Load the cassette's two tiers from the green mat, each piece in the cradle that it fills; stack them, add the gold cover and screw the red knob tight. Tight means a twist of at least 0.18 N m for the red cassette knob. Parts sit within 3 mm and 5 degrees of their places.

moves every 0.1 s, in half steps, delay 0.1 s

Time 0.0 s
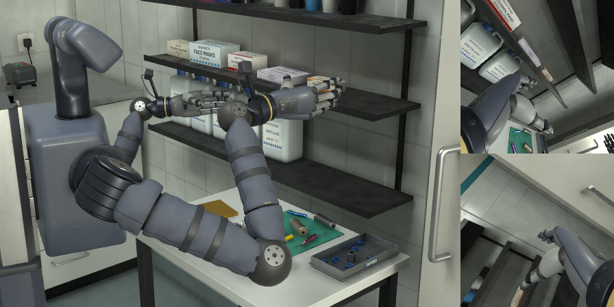C520 R540591611541484590591502459096t515488623i521606624m504606625r487607622l472604602e511660529 L482627708579491439439500421096t515512623i521394624m504394625r487393622l472396602e397696680

hold
Rm500498500
Ri498500500m500481499r500489501l500498501
Ri496500500m500456485r500458494l502476507
Ri495500500m502444462r502436467l506446496
Rm502458456r503448447l507438468
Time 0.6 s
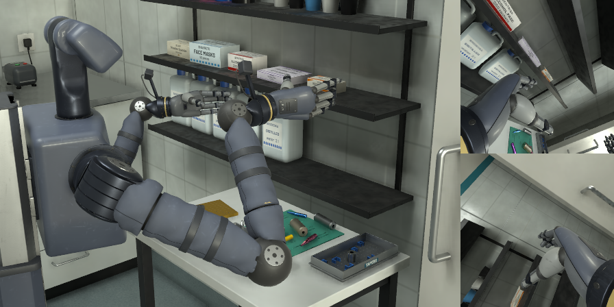C520 R540591611541484590591502459081t515488623i517606624m504562610r488564614l474578609e511660529 L482627708579491439439500421096t515512623i521394624m504394625r487393622l472396602e397696680

Ri498500500m502481468r502475456l504461454
Rl502488462
Rm500499494l500500484
Rt500501500i500499500m500500495r500501495l501501494
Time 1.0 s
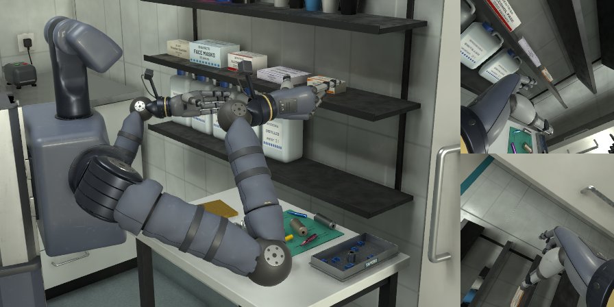C520 R540591611541484590591502459071t515488623i516605624m506543578r490539571l479539562e511660529 L482627708579491439439500421096t515512623i521394624m504394625r487393622l472396602e397696680

R500514506490496503500t500509501i499491501
R498536514477492508500t500513501i500488501
R499556523465488512500t500515501i500485501
R499568530458486513500t500513500i500486500e508480481
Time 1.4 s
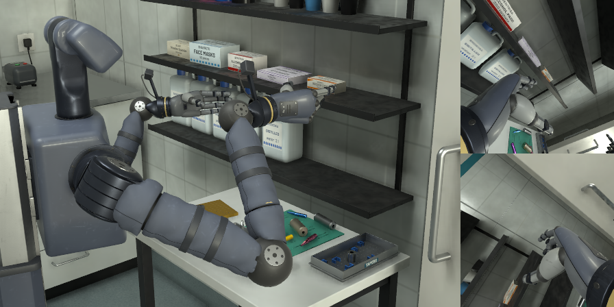C520 R540598614536500593593501464053t515500624i515593625m506543574r490540567l479539559e512659527 L482627708579491439439500421096t515512623i521394624m504394625r487393622l472396602e397696680

R499578534451484515500t500513500i500487500
R498586538445482514500t500514500i500488500
R496590542442480511500t500503500i500497500
R497594544439480508500t500509499i500491499m500500499r500500498l500500499e512472513
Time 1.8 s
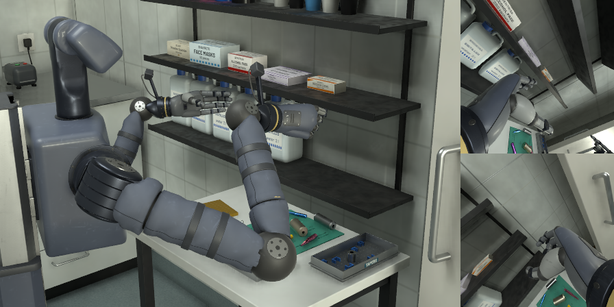C520 R539615621524534591597499474032t515514624i515579625m506543574r490540567l479539559e513655525 L482627708579491439439500421096t515512623i521394624m504394625r487393622l472396602e397696680

R499594545437480507500t500501500i500496500m501500500r500500499l500499500e514468523
R496596546438480505500t500503500i500496500m500500501l500500501e512472535
R496596548439480501500i500501500m500500501r500500501l500500501
R496596548439480497500t501512498i501489498m500500499r500501499l500500499
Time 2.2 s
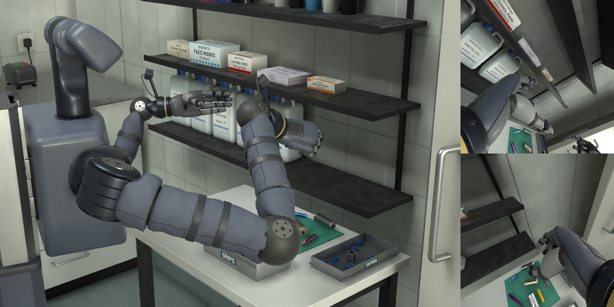C520 R538638630510572569599495491027t515517624i515574625m506543574r490540566l479539559e516650530 L482627708579491439439500421096t515512623i521394624m504394625r487393622l472396602e397696680

R496598548438482494500t500503500i500499500m500500499r500500501l501500500
R496598548438482492500t500508499i500493499m500500499r500500499l500500499
R494598547442482489500t499497501i499505501m500500501r500500501l500500501e496480574
R494598547445482486500
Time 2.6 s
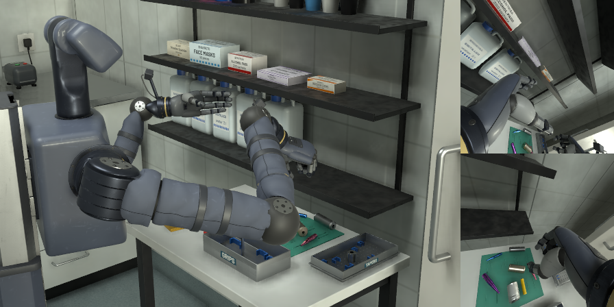C520 R537660639506595531599491509017t515524624i516569624m506543573r490540566l479539559e516646544 L482627708579491439439500421096t515512623i521394624m504394625r487393622l472396602e397695680

R494592543450482486500
R493584538454484486500t500498500
R494572530462488487500
R495560524470490488500
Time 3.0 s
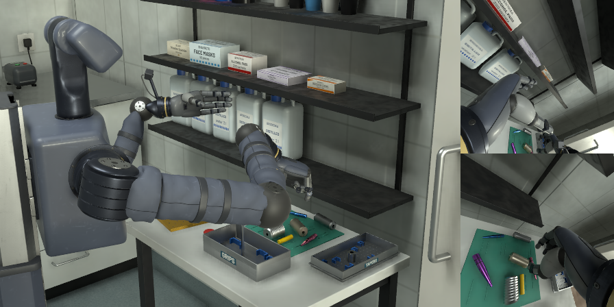C520 R536681647515598492596487526023t515520624i515573625m506543574r490540566l478539560e512645563 L482627709579491439439500421096t515512623i521394624m504394625r487393622l472396602e397696680

R497540514481492492500
R498516506
R500502500498500499500
hold
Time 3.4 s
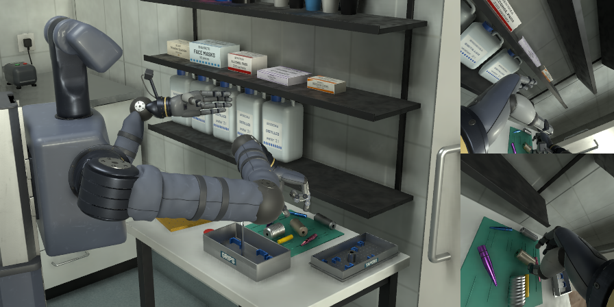C520 R536686648519597484594486531023t515520624i515573625m506543574r490540566l478539560e510646567 L482627708579491439439500421096t515512623i521394624m504394625r487393622l472396602e397696680

hold
R501510503
R502528505503500499500e497508503
R502538505e495514502
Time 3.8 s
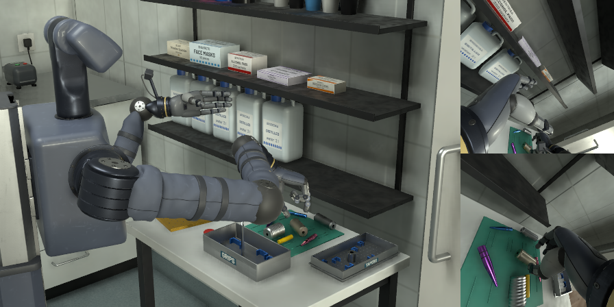C520 R536688649519597484594486530023t515520624i515573625m506543574r490540566l478539560e510646567 L482627708579491439439500421096t515512623i521394624m504394625r487393622l472396602e397696680

R503540503e495516502
R501536503
R502528501
R500516500
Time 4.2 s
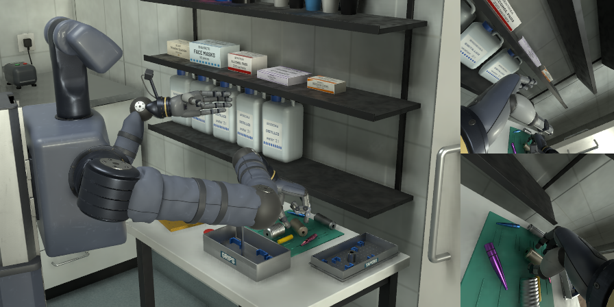C520 R536696650520597485594486530023t515520624i515573625m506543574r490540566l478539560e509649568 L482627708579491439439500421096t515512623i521394624m504394625r487393622l472396602e397696680

hold
hold
R501500498t500501500
Rt500505500i500496500
hold
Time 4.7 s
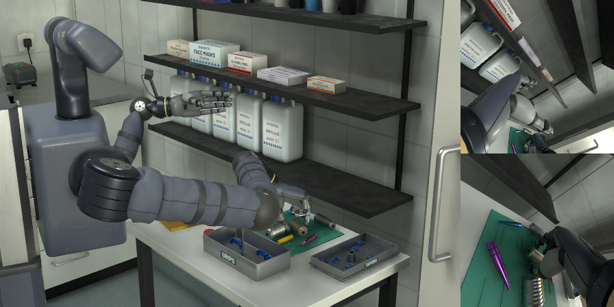C520 R536697649520597485594486530023t515520624i515573625m506543574r490540566l478539560e508650568 L482627708579491439439500421096t515512623i521394624m504394625r487393622l472396602e397696680

Rt500504500i500496500
Rt500503500i500496500
Rt500503500i500496500
Rt500503500i500496500
Rt500502500
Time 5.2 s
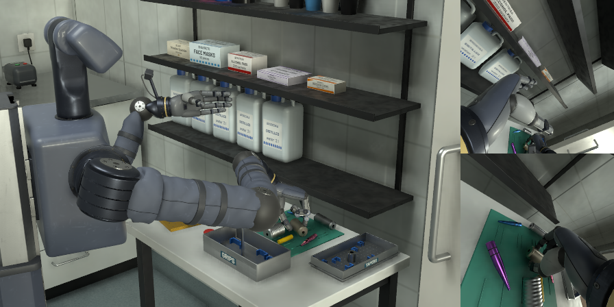C520 R536698649520597485594486530015t515526624i515568626m506543574r490540566l478539560e508650568 L482627708579491439439500421096t515512623i521394624m504394625r487393622l472396602e397696680

Rt501507498i501492498m500500498r500500498l501500498
R500500500t501513496i502487496m500500497r500500497
Rt501514496i502487496m500500497l501500497
R500488500500498500500t501515496i502487496m500500497r500500497l501500497
R498470499499496502500m500500497r500500497
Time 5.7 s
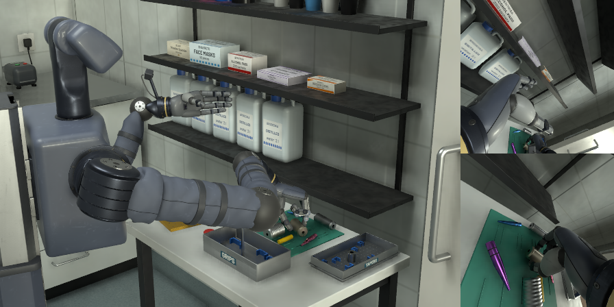C520 R537698649520597485594486530013t515527624i516566625m506543572r490540564l479539558e508650568 L482627708579491439439500421096t515512623i521394624m504394625r487393622l472396602e397696680

R496458490498486504500m500500497r500500497l501500498
R489458478498472506500m500500497r500500497l500500498
R485460464497460507500
R479464455494452510500m500500497r500501497l500500498e530478420
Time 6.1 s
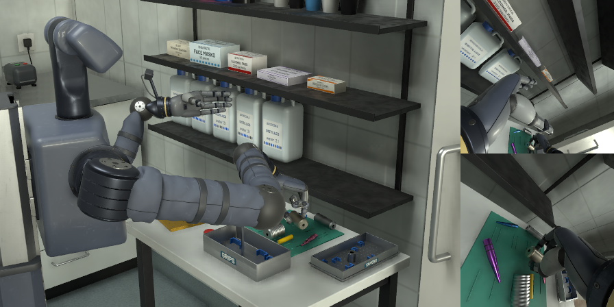C520 R535690647519597486591488541013t515527624i516566625m507544568r490540561l479539555e511647563 L482627709579491439439500421096t515512623i521394624m504394625r487393622l472396602e397696680

R474470446491446511500e528476410
R471472443491440511500m500500497r500501498l500501498e523476406
R469474438489436511500e517476405
R468478435487434510500e510476411
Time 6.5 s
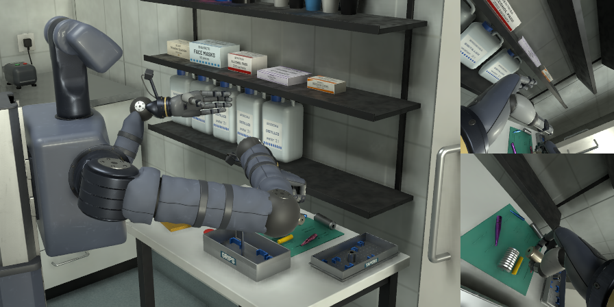C520 R530684637517598488568497573013t515527624i516566625m507544565r490541558l479540553e517642544 L482627708579491439439500421096t515512623i521394624m504394625r487393622l472396602e397696680

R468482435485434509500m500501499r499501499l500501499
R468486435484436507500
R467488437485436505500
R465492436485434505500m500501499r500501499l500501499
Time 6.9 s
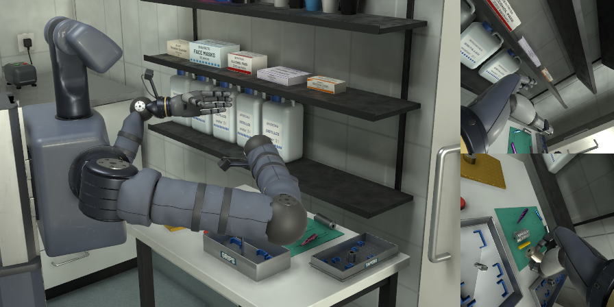C520 R523680623518597486527509596013t515527624i516566625m507544563r490542557l478541551e518638527 L482627708579491439439500421096t515512623i521394624m504394625r487393622l472396602e397696680

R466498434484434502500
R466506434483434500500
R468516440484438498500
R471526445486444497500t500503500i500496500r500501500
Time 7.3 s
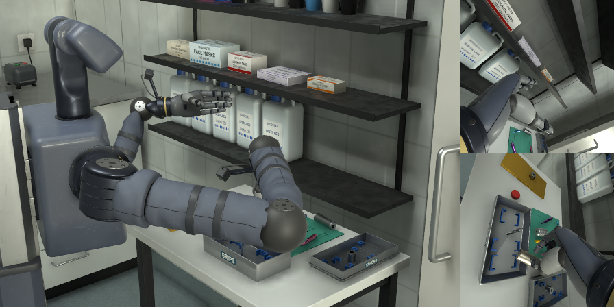C520 R516679609525596486479520596000t516538621i517556622m507545562r490542556l478542551e517635515 L482627708579491439439500421096t515512623i521394624m504394625r487393622l472396602e397696680

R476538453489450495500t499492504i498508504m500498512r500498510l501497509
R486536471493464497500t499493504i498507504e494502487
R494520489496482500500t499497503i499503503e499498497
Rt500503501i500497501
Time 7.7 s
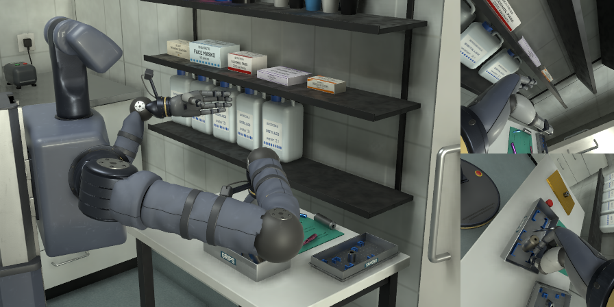C520 R511686600533594489448528580001t515535624i516560625m507543571r490540563l479539557e515636509 L482627708579491439439500421096t515512623i521394624m504394625r487393622l472396602e397696680

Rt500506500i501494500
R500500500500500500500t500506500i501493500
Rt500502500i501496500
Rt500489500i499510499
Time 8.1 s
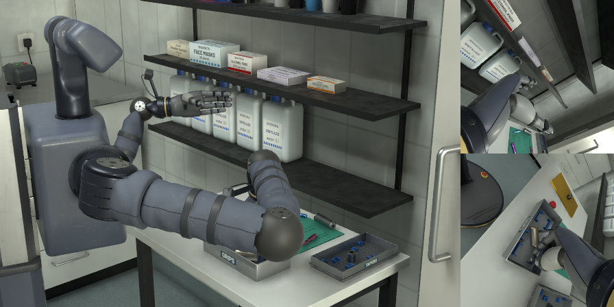C520 R511686599533594489446529579000t515539625i516556626m507543574r490540566l479539559e515636509 L482627708579491439439500421096t515512623i521394624m504394625r487393622l472396602e397696680

Rt500480500i499516499
Ri499517499
Ri499512500
hold
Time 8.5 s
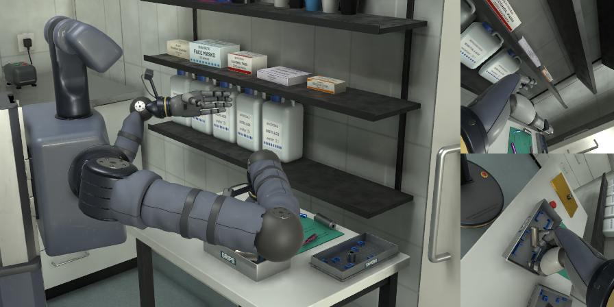C520 R511686599533594489446529579017t515524625i516568625m507543574r490540566l479539559e515636509 L482627708579491439439500421096t515512623i521394624m504394625r487393622l472396602e397696680

hold
hold
hold
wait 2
R500488500499508502500
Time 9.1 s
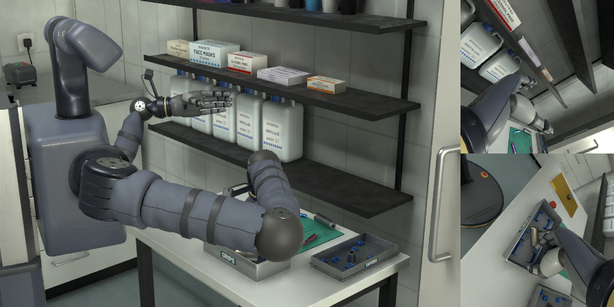C520 R511686599533594489446529579023t515520625i515573626m507543574r490540566l479539559e515636509 L482627708579491439439500421096t515512623i521394624m504394625r487393622l472396602e397696680

R499472502498516504500
R500460506499526508500
R500456511497534512500
R499464519499542513500
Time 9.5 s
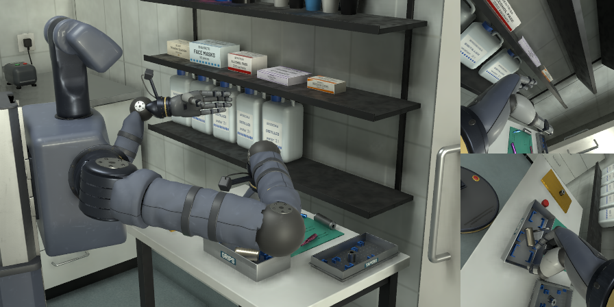C520 R511680600527595483456527586023t515520625i515573626m507543574r490540566l479539559e515634510 L482627708579491439439500421096t515512623i521394624m504394625r487393622l472396602e397696680

R497476529499546513500
R497496533500548515500
R497510533502548516500
R498522527503548514500
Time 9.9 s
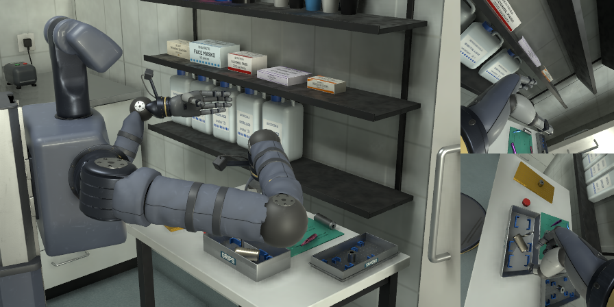C520 R509677607507597477489524597023t515520625i515573626m507543574r490540566l479539559e517633516 L482627708579491439439500421096t515512623i521394624m504394625r487393622l472396602e397696680

R497528523504544512500e501512509
R497530518504538510500
R499530513505532509500
R500524506504522506500
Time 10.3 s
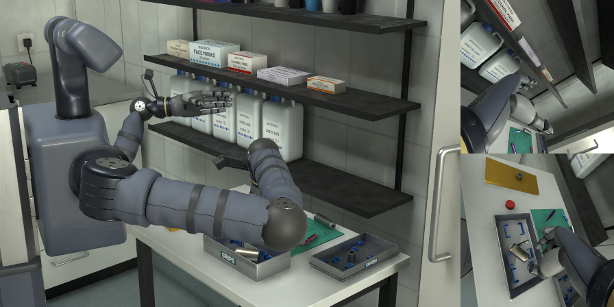C520 R509682611494598479513522597023t515520625i515573626m507543574r490540566l479539559e517635518 L482627708579491439439500421096t515512623i521394624m504394625r487393622l472396602e397696680

hold
hold
hold
R486516497
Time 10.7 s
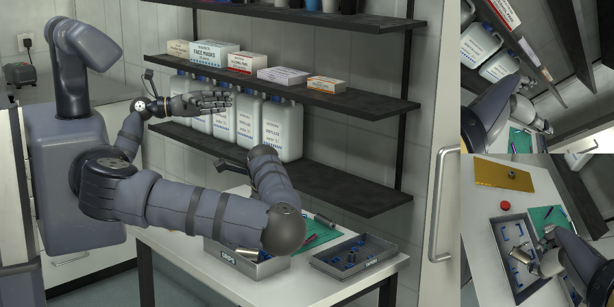C520 R509685611490598481519521596023t515520625i515573626m507543574r490540566l479539559e517638517 L482627708579491439439500421096t515512623i521394624m504394625r487393622l472396602e397696680

R477534493498500499500
R478544491
R483544493
R491540496
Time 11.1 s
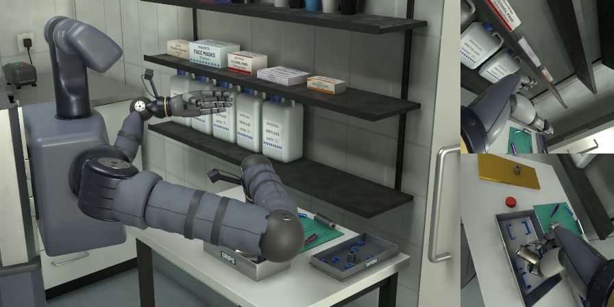C520 R505692610491598480520521596023t515520625i515573626m507543574r490540566l479539559e516641517 L482627708579491439439500421096t515512623i521394624m504394625r487393622l472396602e397696680

R498530499
R500518500
hold
hold
